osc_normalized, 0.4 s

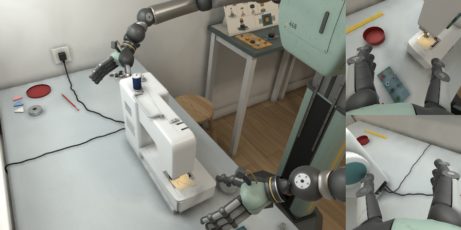R 697 -313 961, 60 61 -51, 72 -69 1, 126, tips 0 -79 144, 23 74 147, 0 74 147, -23 73 146. L 521 261 908, 65 -46 -61, -58 -82 0, 126, tips 0 75 145, 23 -74 147, 0 -74 147, -23 -74 147. Base. Camera 777 637 1553, -26 -73 -63, -95 32 1

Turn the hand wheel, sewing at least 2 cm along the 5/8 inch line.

[-0.226, -0.042, 0.208, 0.000, 0.000, 0.000, -1.00, 0.000, 0.008, 0.002, 0.000, 0.000, 0.000, 0.000, 0.000, 0.000, 0.000, 0.000, 0.000, -0.010, 0.002, 0.005, 0.000, 0.000, 0.000, -1.00, 0.000, 0.000, 0.000, 0.000, 0.000, 0.000, 0.000, 0.000, 0.000, 0.000, 0.000, 0.000, 0.003, 0.000, 0.000]
